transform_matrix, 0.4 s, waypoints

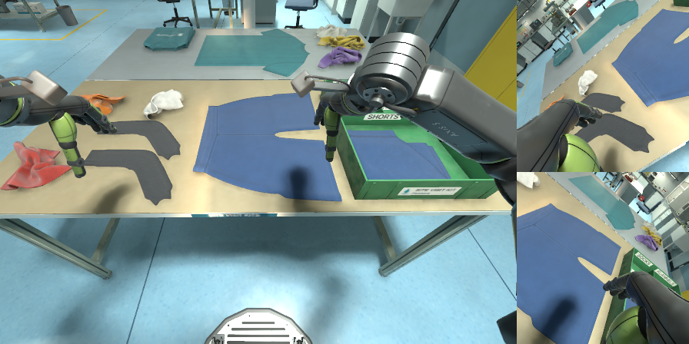R 470 -145 1053, 0 0 -100, 100 0 0, 96, tips 15 -12 123, 21 106 124, 4 106 125, -13 107 122, -28 104 102. L 402 315 1084, 0 0 -100, -100 0 0, 96, tips 15 12 123, 21 -106 124, 4 -106 125, -13 -107 122, -28 -104 102. Base. Head 0 50. Camera 100 2 1373, 64 0 -77, 0 -100 0
right matrix: 0.000 1.000 -0.003 0.470 1.000 0.000 -0.002 -0.145 -0.002 -0.003 -1.000 1.053; gripper: 0.096; thumb: 0.015 -0.012 0.123; index: 0.021 0.106 0.124; middle: 0.004 0.106 0.125; ring: -0.013 0.107 0.122; little: -0.028 0.104 0.102
left matrix: 0.000 -1.000 -0.003 0.402 -1.000 0.000 -0.002 0.315 0.002 0.003 -1.000 1.084; gripper: 0.096; thumb: 0.015 0.012 0.123; index: 0.021 -0.106 0.124; middle: 0.004 -0.106 0.125; ring: -0.013 -0.107 0.122; little: -0.028 -0.104 0.102
base: 0.000 0.000 0.000
head: 0.001 0.872

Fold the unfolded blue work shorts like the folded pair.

right matrix: 0.000 1.000 -0.002 0.470 1.000 0.000 -0.002 -0.146 -0.002 -0.002 -1.000 0.993
left matrix: 0.000 -1.000 -0.002 0.402 -1.000 0.000 -0.001 0.314 0.001 0.002 -1.000 1.023
head: 0.000 0.872
